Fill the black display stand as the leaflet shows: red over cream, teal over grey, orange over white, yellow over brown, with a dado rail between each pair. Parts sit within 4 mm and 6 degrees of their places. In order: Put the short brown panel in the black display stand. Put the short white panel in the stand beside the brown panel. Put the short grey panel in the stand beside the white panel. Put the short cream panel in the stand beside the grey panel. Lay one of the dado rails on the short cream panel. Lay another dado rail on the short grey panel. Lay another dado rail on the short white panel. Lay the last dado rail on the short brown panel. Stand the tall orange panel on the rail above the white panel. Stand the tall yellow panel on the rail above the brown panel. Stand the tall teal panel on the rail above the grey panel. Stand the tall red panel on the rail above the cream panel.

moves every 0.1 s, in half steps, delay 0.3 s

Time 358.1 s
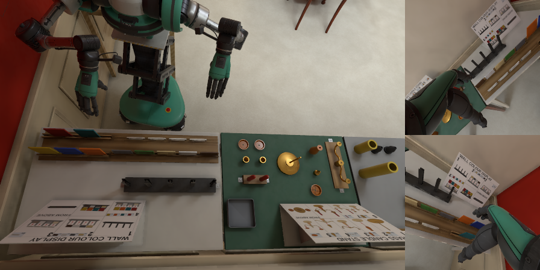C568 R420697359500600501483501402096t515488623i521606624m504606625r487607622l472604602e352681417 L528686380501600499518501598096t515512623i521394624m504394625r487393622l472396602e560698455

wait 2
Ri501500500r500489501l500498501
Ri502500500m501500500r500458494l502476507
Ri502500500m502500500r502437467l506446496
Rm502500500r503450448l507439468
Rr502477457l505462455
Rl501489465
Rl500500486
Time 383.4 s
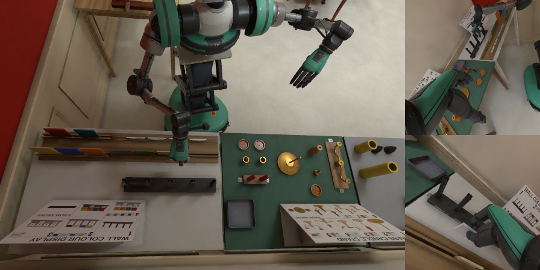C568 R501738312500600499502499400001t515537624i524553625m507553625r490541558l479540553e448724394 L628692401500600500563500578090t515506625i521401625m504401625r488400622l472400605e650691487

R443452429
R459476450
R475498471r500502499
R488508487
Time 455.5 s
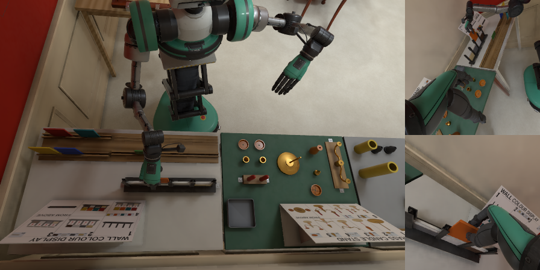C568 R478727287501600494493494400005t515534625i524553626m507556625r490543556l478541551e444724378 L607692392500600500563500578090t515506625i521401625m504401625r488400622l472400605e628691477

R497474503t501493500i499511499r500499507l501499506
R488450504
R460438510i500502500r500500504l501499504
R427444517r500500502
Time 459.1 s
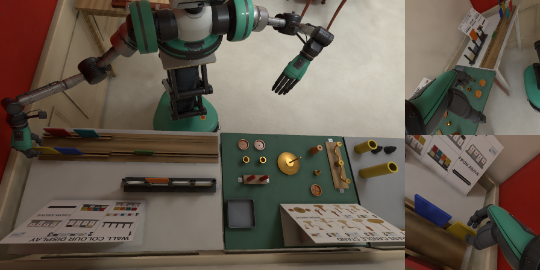C568 R345747321500600500501500400019t515529625i524563626m506564625r490540566l479539559e398713404 L606692391500600500563500578090t515506625i521401625m504401625r488400622l472400605e628691477

Rt499505500i500494500m500495500
Rt500505500i500495500m500495500
Rt500500499i500500499m500495500
Rt500500499i499501499m500495500
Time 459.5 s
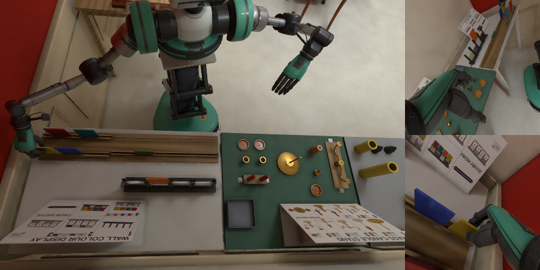C568 R345751321500600500501500400006t515535625i524554625m506558625r490540566l479539559e399715404 L606692392500600500563500578090t515506625i521401625m504401625r488400622l472400605e628691477

Rt500508498i499495499m500499499
Rt501516496i498491498m500497497r500500497l500501498
R500496500t502521493i498488496m500495496l500500497
R500474500i497489495m500493496r500500497
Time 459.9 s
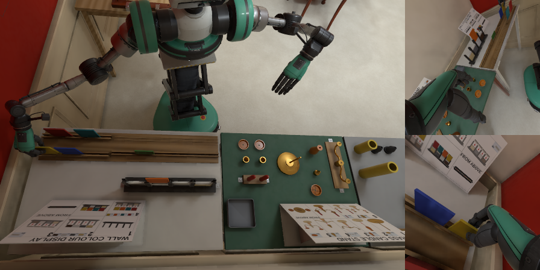C568 R345751321500600500501500400004t515534625i524554625m506553626r490540566l479539559e399715404 L606692392500600500563500578090t515506625i521401625m504401625r488400622l472400605e628691477

R500444500r500500497l501500498
R499410502i496489495l501501498
R502388501r500500497l501501498
R503378499
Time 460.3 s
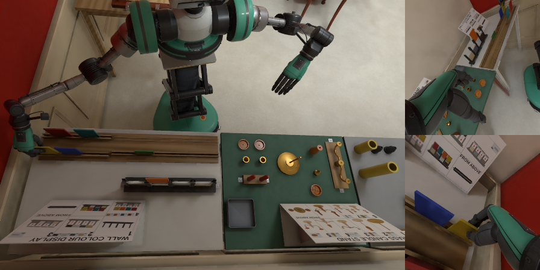C568 R345748321500600500501500400001t515537625i525553626m507554625r490540563l479539557e398714404 L606692391500600500563500578090t515506625i521401625m504401625r488400622l472400605e628691477

R510382497i497489496r500500497l500500498
R536400490
R571420478t503518494m499492496r499501497l500500498
R603456466
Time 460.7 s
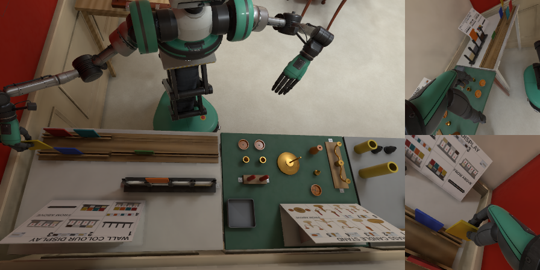C568 R345726321500600500501500400001t514538624i524552626m507555625r491540560l479540554e395708403 L606692392500600500563500578090t515506625i521401625m504401625r488400622l472400605e628691477

R624482459e529536485
R633500458t504519493r500501499l500501499
R634500457
R632500456498500499500
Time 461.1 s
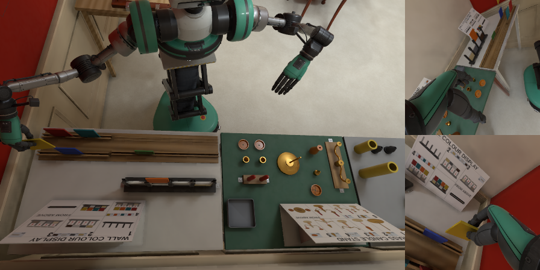C568 R361712316499600500501500400001t514537625i525552626m507555625r490541557l479540552e394706400 L606692392500600500563500578090t515506625i521401625m504401625r488400622l472400605e628691477

R634500457r500502499l500501499
R633500458
R633498458499500497500
R634500457
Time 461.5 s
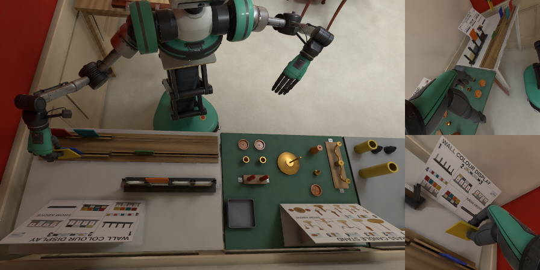C568 R388712307499600500501500400001t515538625i525552626m507555625r490542556l478541551e401713397 L606692392500600500563500578090t515506625i521401625m504401625r488400622l472400605e628691477

R634500457496500499500
R634500457
R631498458t505518493i496489495e560502450
R626498460
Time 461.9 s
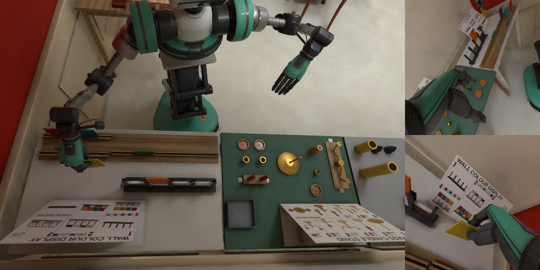C568 R416712298499600499501499400001t515538625i525552626m507555625r490543556l478542550e407714390 L606692392500600500563500578090t515506625i521401625m504401625r488400622l472400605e628691477

R617502463
R587512473498500499500
R553520484
R522516493
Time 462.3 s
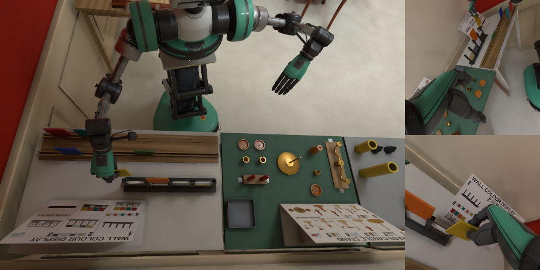C568 R443712290499600498501498400001t515537625i525552626m507555625r490543556l478542550e418714380 L607692392500600500563500578090t515506625i521401625m504401625r488400622l472400605e628691477

hold
hold
hold
R500500500500504500500
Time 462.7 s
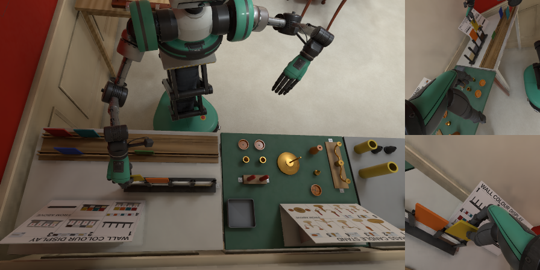C568 R453715286500600498501498400001t515537625i525552626m507555625r490543556l478542550e425715376 L607692392500600500563500578090t515506625i521401625m504401625r488400622l472400605e628691477

R502500501500508500500
R504500501502512501500
R504500501501512503500
R502502501501510503500
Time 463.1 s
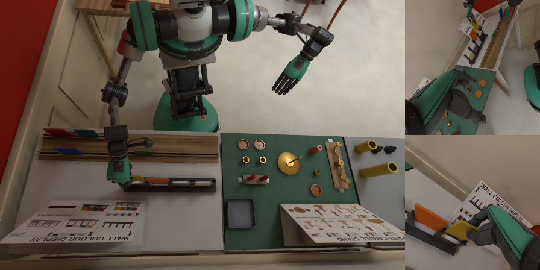C568 R453715286500600498499498400001t515537625i525552626m507555625r490543556l478542550e425715376 L607692392500600500563500578090t515506625i521401625m504401625r488400622l472400605e628691477

R502502501501508503500
R500504500500506500500
R500506500t506518493i496488495m498492496
R499508502
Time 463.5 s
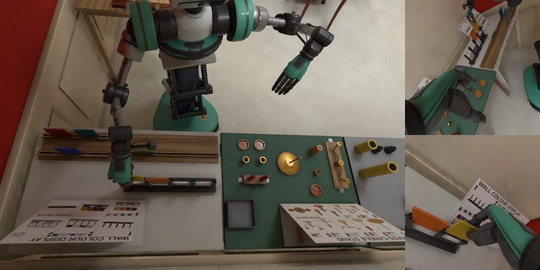C568 R453716287498600498492498400001t515537625i525552626m507555625r490543556l478542550e426715376 L607692392500600500563500578090t515506625i521401625m504401625r488400622l472400605e628691477

R499508502
R500510500
R500514500
R500516500i496487495m500493497
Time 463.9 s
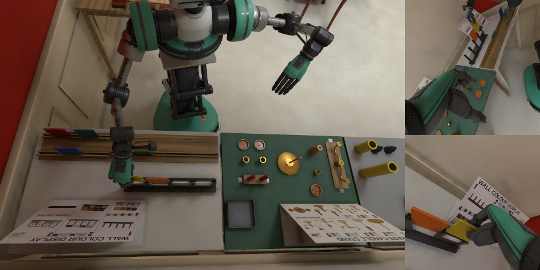C568 R453717287498600498490498401001t516537625i525552626m506554625r490543556l478542550e427715376 L606692392500600500563500578090t515506625i521401625m504401625r488400622l472400605e628691477

R500518500
R500524500
R500526500
R499526502
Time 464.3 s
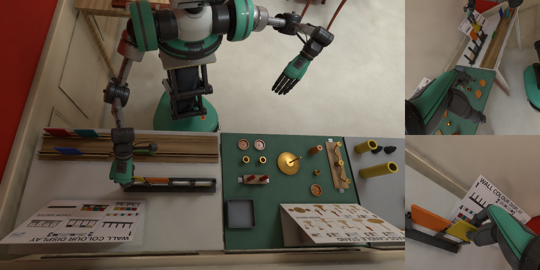C568 R453720287498600498490498401001t516537625i525552626m506554625r490543556l478542550e426716377 L607692392500600500563500578090t515506625i521401625m504401625r488400622l472400605e628691477

R499526502
R500520500
R500514500
R500508500
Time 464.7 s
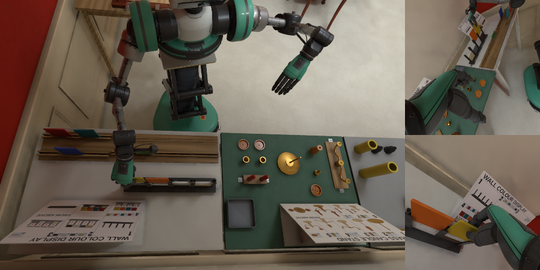C568 R453725287498600498490498401001t516537625i526552626m506554625r490543556l478542550e426719379 L606692392500600500563500578090t515506625i521401625m504401625r488400622l472400605e628691477

hold
hold
Ri495487494
Rt504514496i496490496m500495498
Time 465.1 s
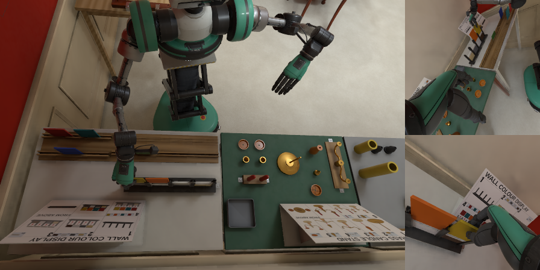C568 R453728287498600498490498401001t516537625i526552626m506554625r490543556l478542550e426720380 L607692392500600499563500578090t515506625i521401625m504401625r488400622l472400605e628691477

R500502500t501505499i498497499m500498499
R500500500t500499500i500501500m500501500
R500500500502500501500i500501500m500502500
Rt500499500i501502500m500502500
Rt501498500i500503500m500503500
R500500500t500495499i500508500m500505500r500499501l500499501
Rt500490499i500514500m500510500r500499502l501497503
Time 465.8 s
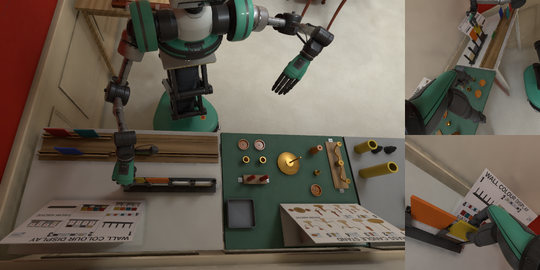C568 R453728287498600499490498401004t515535625i525553626m506555625r490543556l478542550e426720380 L607692392500600500563500578090t515506625i521401625m504401625r488400622l472400605e628691477

R500496500t499488500i499514500m500513500r500498506l500499504
R500474500t500492500i499510499m500509500r500499504l500499503
R497448503t500497500i499505499m500505500r500498506l500499506
R484426513r500499505l501499504
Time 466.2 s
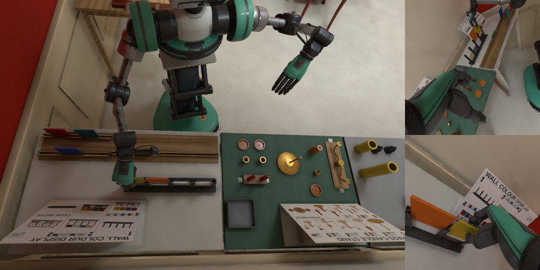C568 R453728287498600499490499401016t516530624i525561626m506561625r490543557l478541552e426719380 L607692392500600500563500578090t515506625i521401625m504401625r488400622l472400605e628691477

R468424528l501500504
R442460553500498500500i499500500
R419506572501494498500r500500501
R406534584503494499500
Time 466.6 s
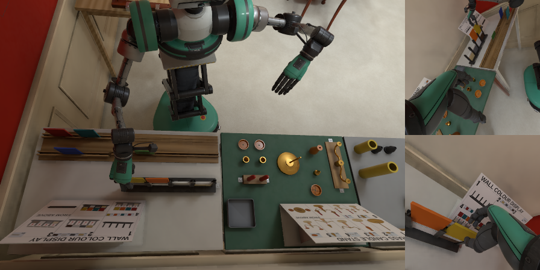C568 R452719287498600499490499401033t515523624i524571625m507571625r490540564l478539558e426717377 L607692391500600500563500578090t515506625i521401625m504401625r488400622l472400605e628691477

R403540587503494499500
R404542585502494501500
R404544585502494501500
R404544585
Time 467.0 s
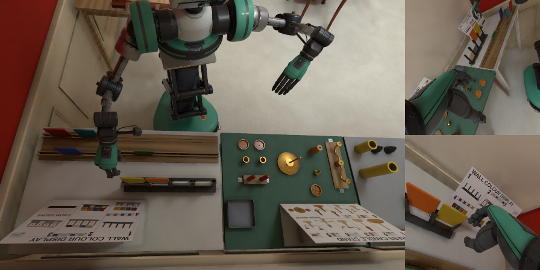C568 R437717301499600498492498400033t515523624i523571625m507571625r490540566l479539559e415720388 L606692392500600500563500578090t515506625i521401625m504401625r488400622l472400605e628691477

R403544587503496499500
R403544587503494499500
R403544587503494499500
R407542582504496501500
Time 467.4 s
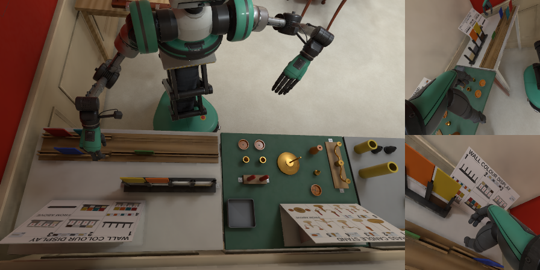C568 R418725318499600498496498400033t515523624i523571625m507571625r490540566l479539559e408727410 L607692392500600500563500578090t515506625i521401625m504401625r488400622l472400605e628691477

R413540576504496501500
R430532561502496501500
R451522544
R474510522
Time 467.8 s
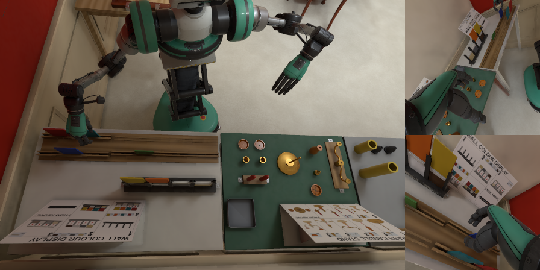C568 R399734336500600499499499400033t515523624i523571625m507571625r490540566l479539559e410732428 L606692392500600500563500578090t515506625i521401625m504401625r488400622l472400605e628691477

hold
hold
hold
R499518497t500505500i500496500m500495500
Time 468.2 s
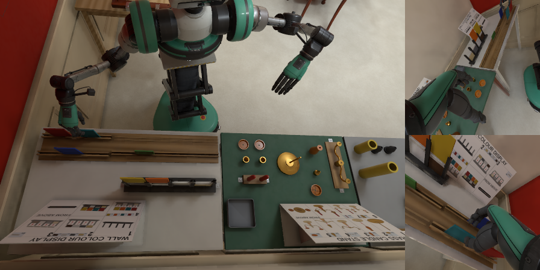C568 R388738345500600500501500400033t515523624i523571625m507571625r490540566l479539559e411733436 L606692392500600500563500578090t515506625i521401625m504401625r488400622l472400605e628691477

R495536496
R496544499i500496500m500495500e518512504
R498542499t500504500i500496500m500495500
R500540500t500504500i500496500m500495500
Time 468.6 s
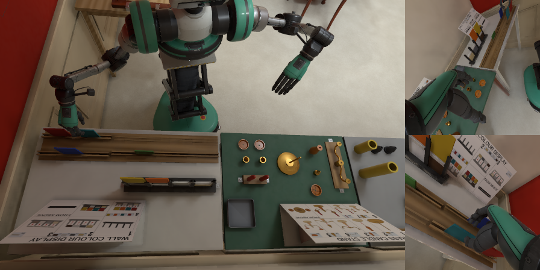C568 R388739345500600500501500400031t515524624i523570625m507570625r490540566l479539559e412733436 L607692392500600500563500578090t515506625i521401625m504401625r488400622l472400605e628691477

R500534500i500496500m500495500
R500522500t499504500i500496500m500495500
Rt499504500i500496500m500495500
Rt500504500i500496500m500495500
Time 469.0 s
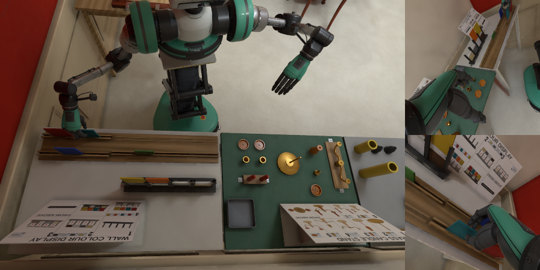C568 R387748345500600500501500400019t516530624i523565625m506563625r490540566l479539559e415735437 L606692392500600500563500578090t515506625i521401625m504401625r488400622l472400605e628691477

Rt500504500i500496500m500495500
Rt500504500i500496500m500495500
Rt500504500i500496500m500495500
Rt500499500i500495500m500500499
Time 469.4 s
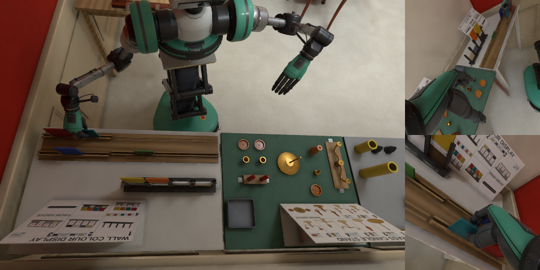C568 R387751345500600500501500400009t515534624i523560625m506557625r490540566l479539559e416735438 L606692392500600500563500578090t515506625i521401625m504401625r488400622l472400605e628691477

Ri500495500
R500496500t500503499i500498500m500497499
R500476500t501511497i499499498m499494498r500500499l500500499
R501448498t502517495i499496498m499492497r500500497l500500497
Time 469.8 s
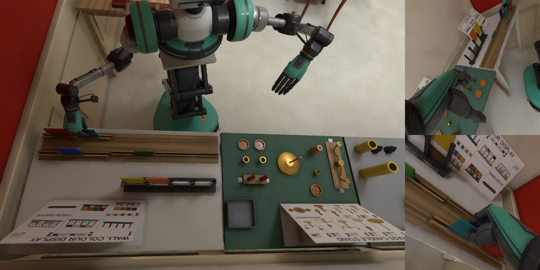C568 R387751345500600500501500400004t515535625i524555625m507554626r490540566l479539559e416735438 L607692392500600500563500578090t515506625i521401625m504401625r488400622l472400605e628691477

R508420497t502520493i498493497m499491496
R520406493m499490495r500500497l501500497
R555424478r500500497l501501498
R591454464t501517494l501501498
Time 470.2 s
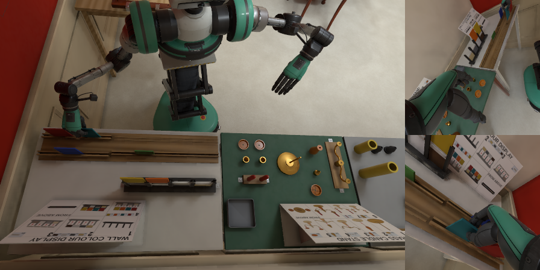C568 R387746345500600500501500400002t515537624i523554625m506553626r490540565l479539558e414734437 L606692392500600500563500578090t515506625i521401625m504401625r488400622l472400605e628691477

R613474455r500500497l500500498
R620480454
R623480452r500501497l500500498
R623480452
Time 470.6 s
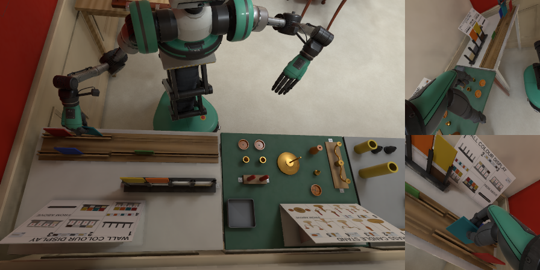C568 R397732340500600500501500400001t515538624i523554625m506553626r490540561l479540555e410732430 L606692392500600500563500578090t515506625i521401625m504401625r488400622l472400605e628691477

R621480452498500499500
R621480452r499501498l500501499e516492425
R623480452
R623480452
